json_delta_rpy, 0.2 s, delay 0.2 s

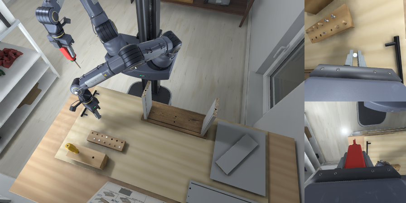R 320 -302 292, 0 0 -100, 0 100 0, 42. L 534 -90 62, 20 28 -94, -38 -86 -33, 13. Base. Camera 861 362 988, -48 -17 -86, -31 95 -2

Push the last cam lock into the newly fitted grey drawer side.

{"right": {"grip": 0.29}, "left": {"position": {"x": -15.5, "y": 16.2, "z": -0.6}, "rotation": {"roll": 1.9, "pitch": 5.6, "yaw": -5.5}, "grip": 0.00}}
